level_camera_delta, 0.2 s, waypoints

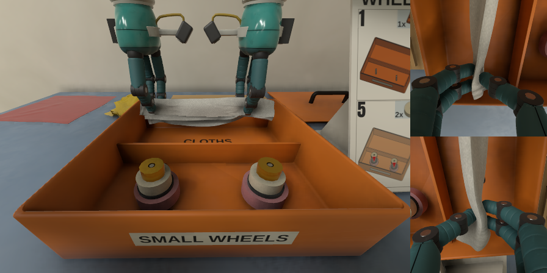R 82 104 279, 0 100 1, 4 -1 100, 3, tips 0 -10 144, 12 11 145, -12 10 146. L -103 104 285, 0 100 0, -2 0 -100, 3, tips 0 9 144, 12 -11 145, -12 -11 145. Base. Head 0 32. Camera 199, 0 53 85, 100 0 0

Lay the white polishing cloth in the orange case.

R500503501500500500497t500502499i500498499m500498499 L500503500500500500497t500498499i500502499m500503499 B500500500 E501500
